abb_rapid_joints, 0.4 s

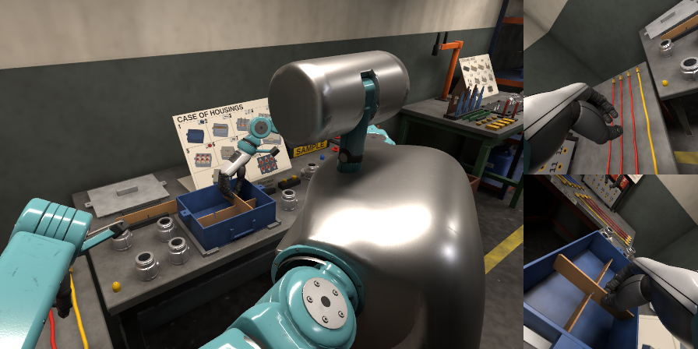R joints 97 73 -90 111 106 -52 -27, 475 -261 936, 0 5 -100, 50 86 4, 0, tips 15 41 124, 21 54 125, 5 55 125. L joints 130 74 -105 129 74 -74 57, 472 300 1033, 0 0 -100, -100 0 0, 15, tips 15 -31 124, 21 -62 125, 4 -62 125. Torso joints 248. Base. Camera 15 480 1463, 39 -80 -47, -90 -44 0
T_ROB_R: MoveAbsJ [96.8,72.6,-89.8,111.4,106.1,-52.0,-27.4], vmax, fine, tool0;
T_ROB_R: g_MoveTo 0.0;
T_ROB_R: Set_thumb [15.3,41.2,124.4];
T_ROB_R: Set_index [21.1,53.7,125.3];
T_ROB_R: Set_middle [4.7,54.6,125.4];
T_ROB_L: MoveAbsJ [129.9,74.0,-105.2,128.7,73.9,-73.9,57.0], vmax, fine, tool0;
T_ROB_L: g_MoveTo 15.5;
T_ROB_L: Set_thumb [15.3,-31.3,123.9];
T_ROB_L: Set_index [21.2,-61.7,125.0];
T_ROB_L: Set_middle [4.1,-61.8,124.7];
Set_torso [248.5];
Set_base [0.0,0.0,0.0];

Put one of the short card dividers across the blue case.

T_ROB_R: MoveAbsJ [96.4,72.2,-95.1,110.9,104.9,-46.7,-29.0], vmax, fine, tool0;
T_ROB_R: Set_thumb [17.2,57.3,118.0];
T_ROB_R: Set_index [20.1,42.8,120.7];
T_ROB_R: Set_middle [4.5,49.3,122.6];
T_ROB_L: MoveAbsJ [130.1,74.1,-105.1,128.7,74.1,-74.1,56.9], vmax, fine, tool0;
T_ROB_L: g_MoveTo 15.8;
T_ROB_L: Set_thumb [15.4,-31.1,124.0];
T_ROB_L: Set_index [21.2,-60.9,125.0];
T_ROB_L: Set_middle [4.1,-61.0,124.8];
Set_torso [247.2];
Set_base [0.1,0.0,0.0];
